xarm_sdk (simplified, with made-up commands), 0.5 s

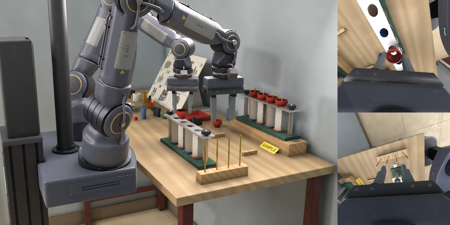R 392 -272 206, 0 0 -100, -99 16 0, 44. L 399 21 156, 0 1 -100, -88 48 1, 44. Base. Camera -245 -1334 549, 39 89 -26, 92 -40 0
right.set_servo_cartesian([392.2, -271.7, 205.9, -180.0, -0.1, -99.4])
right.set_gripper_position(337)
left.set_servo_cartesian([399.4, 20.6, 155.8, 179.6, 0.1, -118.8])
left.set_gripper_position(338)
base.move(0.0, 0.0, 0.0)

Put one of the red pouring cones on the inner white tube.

right.set_servo_cartesian([392.2, -271.6, 205.8, -180.0, -0.1, -99.4])
left.set_servo_cartesian([399.5, 12.8, 153.2, 179.8, 0.0, -118.8])
left.set_gripper_position(261)
